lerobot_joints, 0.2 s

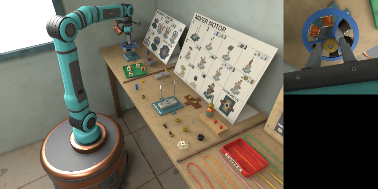R joints -60 1 101 0 78 -119, 358 523 136, 0 -1 -100, -1 -100 1, 38. Camera 545 -952 802, -7 78 -63, 100 3 -7
{"j1.pos": -60.5, "j2.pos": 0.9, "j3.pos": 101.3, "j4.pos": -0.3, "j5.pos": 77.8, "j6.pos": -118.7, "grip.pos": 35}

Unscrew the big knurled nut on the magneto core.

{"j1.pos": -60.4, "j2.pos": 0.8, "j3.pos": 101.4, "j4.pos": 0.0, "j5.pos": 77.6, "j6.pos": -85.0, "grip.pos": 35}
